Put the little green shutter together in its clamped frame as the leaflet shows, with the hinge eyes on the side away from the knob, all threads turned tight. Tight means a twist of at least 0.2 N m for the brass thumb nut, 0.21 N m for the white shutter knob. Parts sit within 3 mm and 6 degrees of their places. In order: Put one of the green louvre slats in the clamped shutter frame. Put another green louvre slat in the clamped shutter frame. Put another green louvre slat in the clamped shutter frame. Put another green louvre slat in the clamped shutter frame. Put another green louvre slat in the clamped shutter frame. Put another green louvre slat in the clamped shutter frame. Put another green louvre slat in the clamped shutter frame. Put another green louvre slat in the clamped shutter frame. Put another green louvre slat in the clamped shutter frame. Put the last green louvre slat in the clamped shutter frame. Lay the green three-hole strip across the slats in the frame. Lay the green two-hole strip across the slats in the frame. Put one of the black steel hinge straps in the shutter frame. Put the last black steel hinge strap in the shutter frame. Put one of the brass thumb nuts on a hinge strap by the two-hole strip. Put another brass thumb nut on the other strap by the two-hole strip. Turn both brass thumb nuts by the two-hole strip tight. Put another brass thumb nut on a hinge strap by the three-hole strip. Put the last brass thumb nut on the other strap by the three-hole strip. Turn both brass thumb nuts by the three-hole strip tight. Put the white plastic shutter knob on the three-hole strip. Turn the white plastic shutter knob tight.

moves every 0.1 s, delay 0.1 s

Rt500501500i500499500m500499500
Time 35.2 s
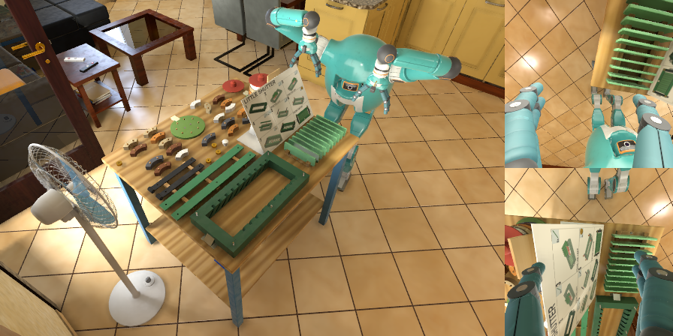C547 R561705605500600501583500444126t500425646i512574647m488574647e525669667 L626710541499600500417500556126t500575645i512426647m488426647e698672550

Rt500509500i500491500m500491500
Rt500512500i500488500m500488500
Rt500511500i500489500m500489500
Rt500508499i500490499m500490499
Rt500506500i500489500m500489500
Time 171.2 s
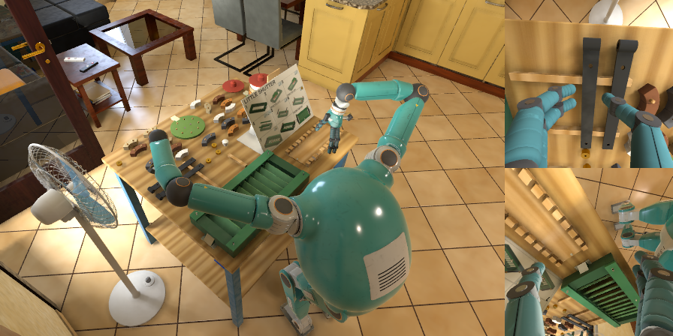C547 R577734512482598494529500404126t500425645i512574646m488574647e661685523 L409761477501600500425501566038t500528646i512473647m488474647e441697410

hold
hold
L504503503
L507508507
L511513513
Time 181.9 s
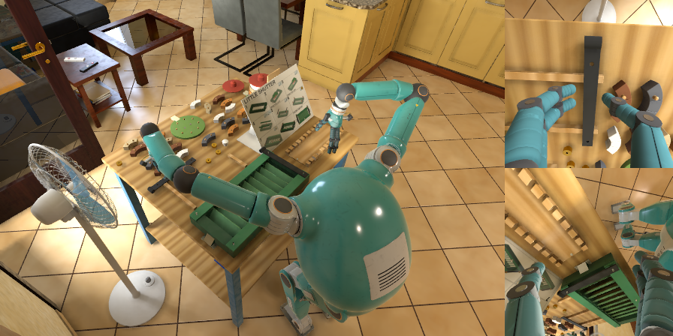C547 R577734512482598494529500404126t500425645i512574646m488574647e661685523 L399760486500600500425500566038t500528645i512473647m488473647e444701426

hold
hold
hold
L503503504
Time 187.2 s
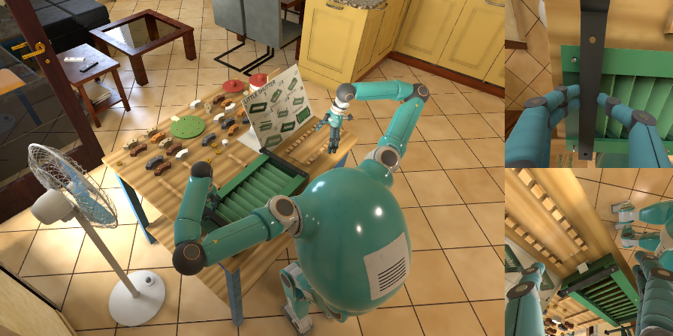C547 R577734512482598494529500404126t500425645i512574646m488574647e661685523 L456755430500600500566500575022t500520644i512481646m488481646e455702355

hold
hold
hold
hold
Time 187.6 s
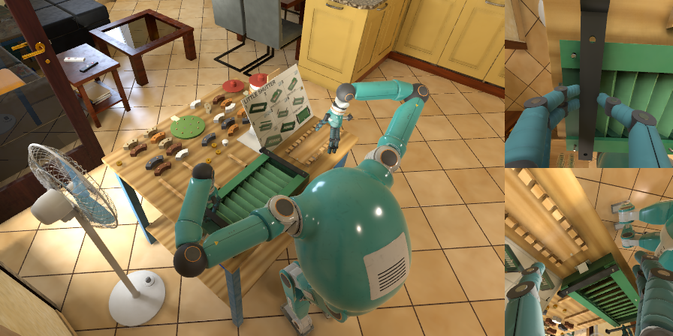C547 R577734512482598494529500404126t500425645i512574646m488574647e661685523 L457755429500600500566500575022t500520644i512481646m488481646e456702355

L500500496
L499501491
L499502485501500501500e511509483
L500502482e513512481
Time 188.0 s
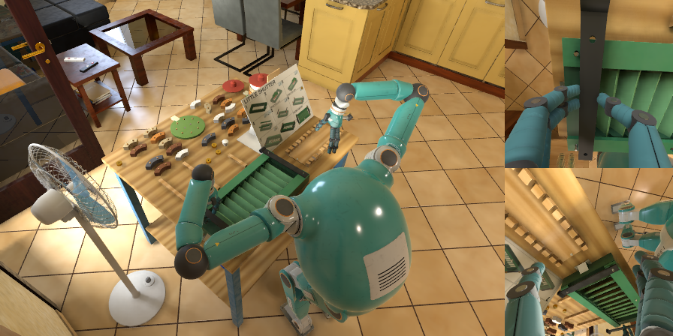C547 R577734512482598494529500404126t500425645i512574646m488574647e661685523 L457756427500600500566500575022t500520644i512481646m488481646e457703353

L500504485
L500505491500499500500
L500507497
L500507500
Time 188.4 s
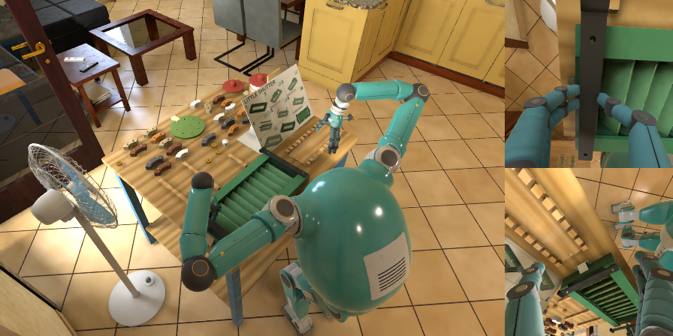C547 R577734512481598494529500404126t500425645i512574646m488574647e661685523 L456758421499600501565500576022t500520644i512481646m488481646e462706346

L500506500
L500504500
hold
L501500500
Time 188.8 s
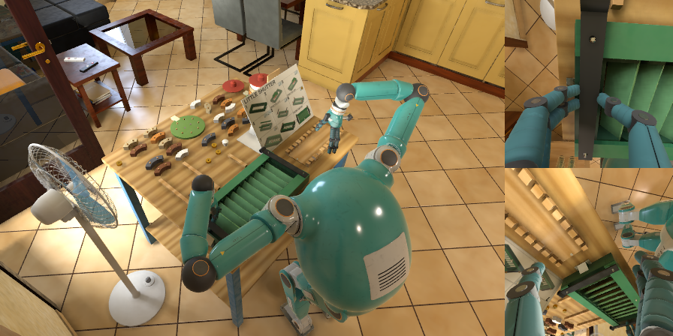C547 R577734512482598494529500404126t500425645i512574646m488574647e661685523 L456761421499600501565500576022t500520644i512481646m488481646e462706346

hold
L500499500
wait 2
Rt500504500i500495500m500496499 L500500500t500481492i500516494m500515494
Rt500512500i500487500m500488499 Lt500494498i500505498m500505498
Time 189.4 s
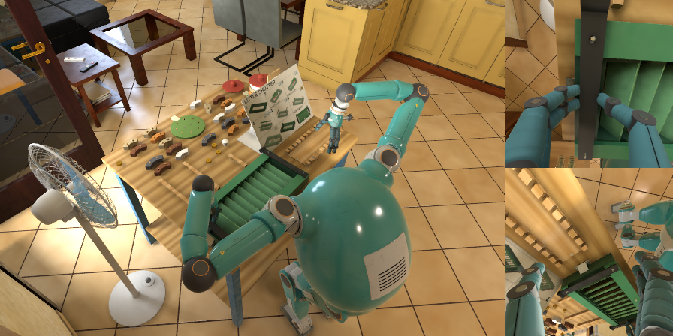C547 R577734512482598494529500404126t500425645i512574646m488574647e661685523 L456761421499600501565500576022t500520644i512481646m488481646e462706346

Rt500512500i500487500 Lt500501500i500499500m500499500
Rt500510500i500488500m500489500 Lt500502500i500498500m500498500
Rt500507500i500488500m500488500 Lt500503500i500497500m500497500
Rt500506500i500488500m500488500 L500499500t500503500i500496500m500496500
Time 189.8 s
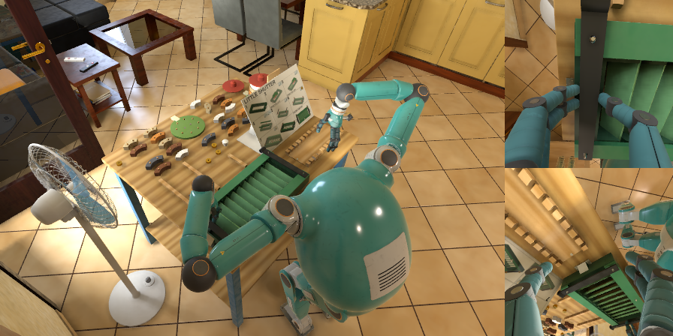C547 R577734512482598494529500404106t500438646i512560646m488561646e661685523 L456761421499600501565500576026t500522645i512479646m488479646e462706346

Rt500505500i500488500m500488500 L500494500t500505500i500495500m500495500
Rt500506499i500488500m500488500 L500487501500498500500
Rt500507499i500488500m500488500 L500479503500490500500
Rt500509500i500488500m500488500 L499475509500479500500t500500501
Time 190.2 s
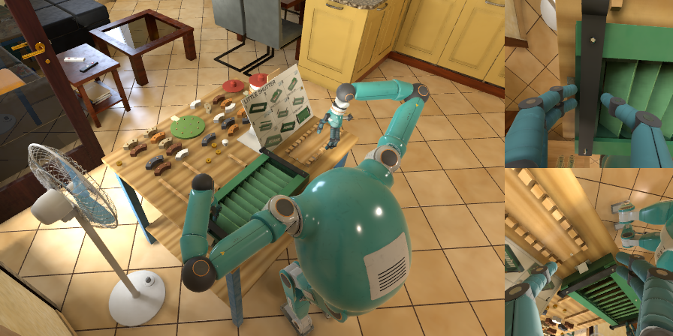C547 R577734512482598494529500404084t500445646i512545647m488547647e661685523 L456758421499600501564500577035t500527645i512475646m488474646e462706346

Rt500509500i500488500m500488500 L497481523500466500500e481491525
Rt500510500i500488500m500488500 L494490538500456500500
Rt500509500i500495500m500494500 L493496548500452500500
Rt500510500i500495500m500495500 L494499552500451500500
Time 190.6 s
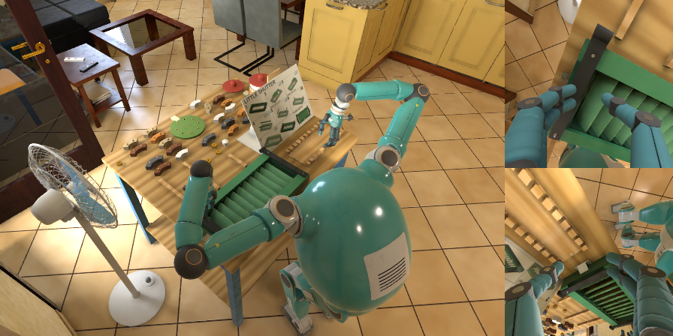C547 R577734512482598494529500404060t500455645i512531647m488533647e661685523 L455750431499600501523499597037t500527646i512474646m488474646e454701356

Rt500512500m500496500 L494500554500451500500
Rt500508500i500499500m500499500 L493500554501451500500t500501500
Rt500507499i500493499m500492499 L493500553501451500500
Rt500503500i500499500m500499500 L494500553500450500500e492491552
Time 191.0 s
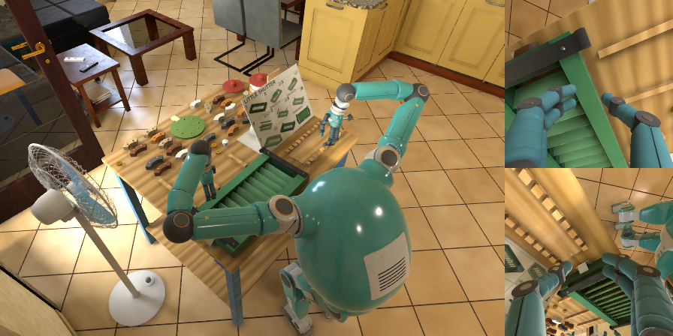C547 R577734512482598494529500404043t500468646i512527647m488528647e661685523 L452750454500600500452500588036t500527646i512474646m488474646e445695380

Rt500507499i500495499m500494499 L494500553500450501500
Rt500502500i500502500m500502500 L493499554501451501500
L493500553501451501500
L493500553500451501500
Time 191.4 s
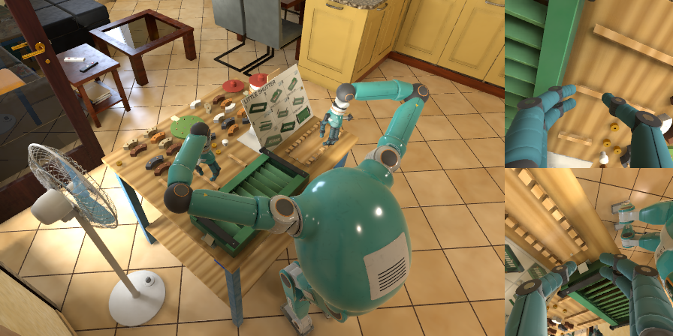C547 R577734512482598494529500404033t500474645i512523646m488524646e661685523 L450750478500600500405500532037t500528646i512474646m488474646e442692403

L494500553500451500500e510497552
L494501552501451500500e513498550
L494506548501451501500e515501547
L495514541500453501500e515506541
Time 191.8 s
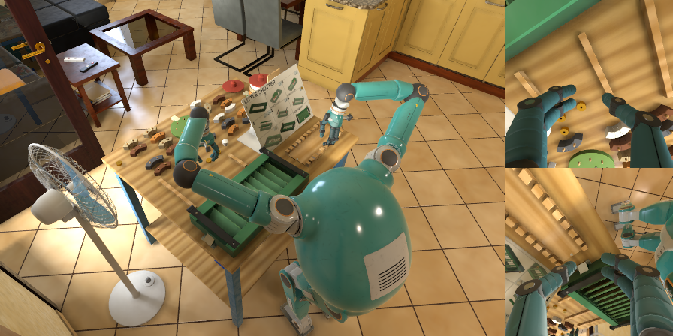C547 R577734512482598494529500404036t500473645i512526646m488526646e661685523 L447750501501600500408500460037t500528646i512474646m488474646e446692426

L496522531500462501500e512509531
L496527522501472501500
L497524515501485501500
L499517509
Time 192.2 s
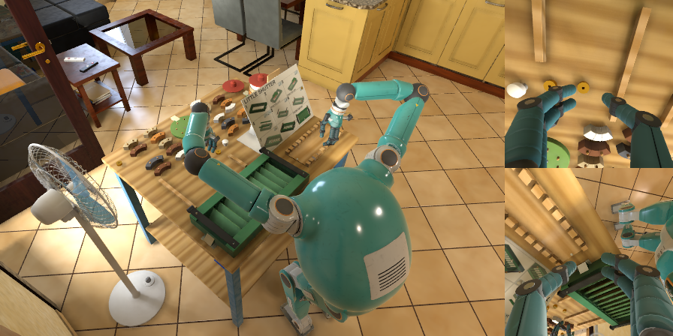C547 R577734512482598494529500404036t500473645i512526646m488526646e661685523 L445758515500600500445500416037t500528646i512474646m488474646e452695441

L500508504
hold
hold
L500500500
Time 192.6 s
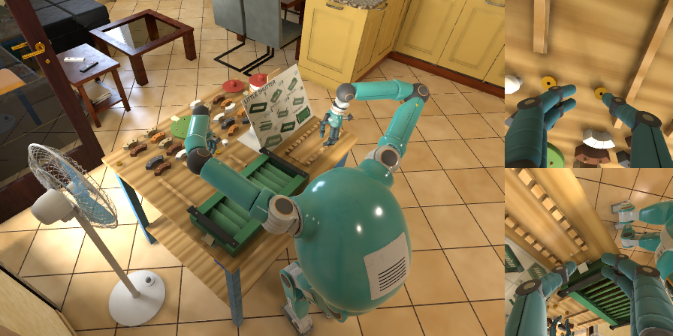C547 R577734512482598494529500404036t500473645i512526646m488526646e661685523 L445763518500600500449500414037t500528646i512474646m488474646e453698444

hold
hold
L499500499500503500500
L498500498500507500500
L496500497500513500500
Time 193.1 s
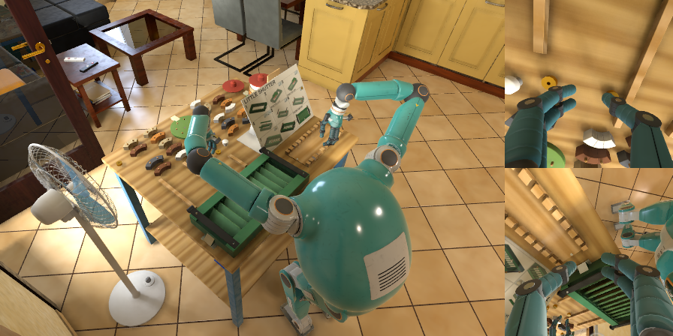C547 R577734512482598494529500404036t500473645i512526646m488526646e661685523 L445763518500600500447500415037t500528646i512474646m488474646e453698443

L495500497500517499500
L495500497500519499500
L495500497500520500500
L495500496500520500500
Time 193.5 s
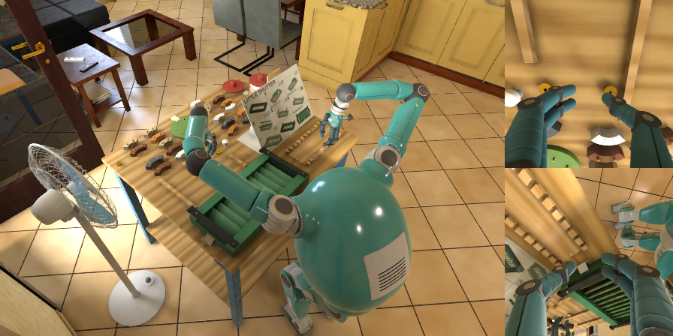C547 R577734512482598494529500404036t500473645i512526646m488526646e661685523 L443763516500600500429500429037t500528646i512474646m488474646e452699442

L494500496500519500500
L494500496500519500500
L495500497500520500500
L495500497500520500500
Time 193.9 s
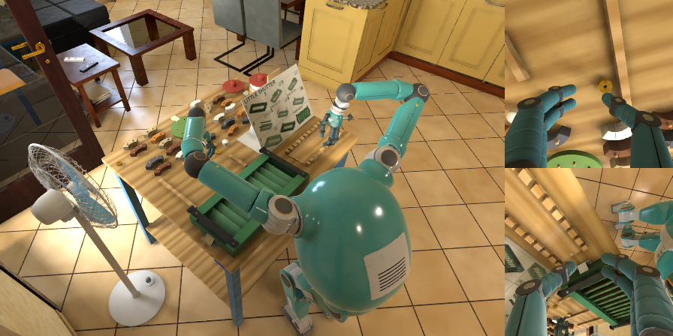C547 R577734512482598494529500404036t500473645i512526646m488526646e661685523 L440763515500600500412500453037t500528646i512474646m488474646e451699441

L495500497500519500500
L494500496500519500500
L494500496500519500500
L495500496500520500500
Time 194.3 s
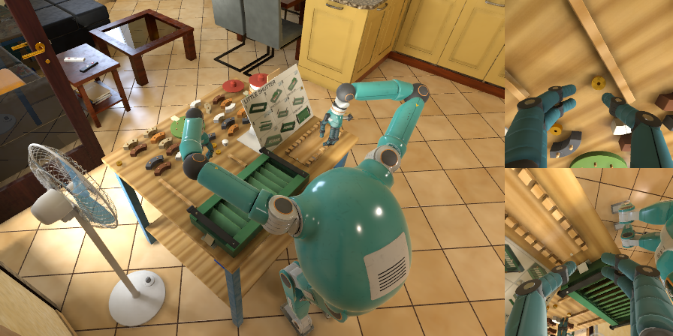C547 R577734512482598494529500404036t500473645i512526646m488526646e661685523 L438763513500600500402500482037t500528646i512474646m488474646e450700439

L495500497500520500500
L495500497500519500500
L495500497500518500500
L496500497500515500500
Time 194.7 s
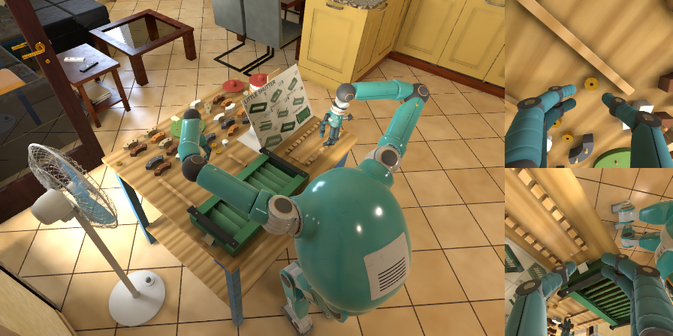C547 R577734512482598494529500404036t500473645i512526646m488526646e661685523 L436763512500600500401500511037t500528646i512474646m488474646e449701438

L497500498500510500500
L499500499500505500500
hold
hold
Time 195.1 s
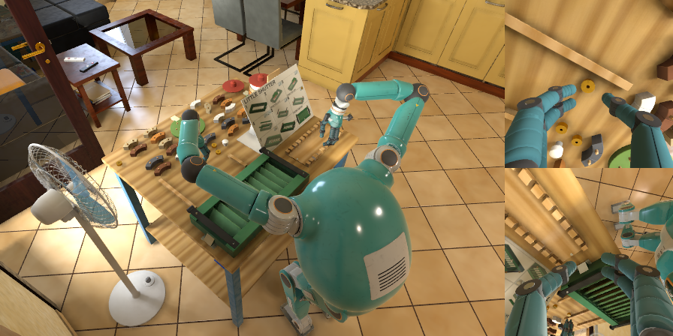C547 R577734512482598494529500404036t500473645i512526646m488526646e661685523 L435763511500600500404500527037t500528646i512474646m488474646e448701437

hold
hold
L500506499
L500513499
L499519499e499505501
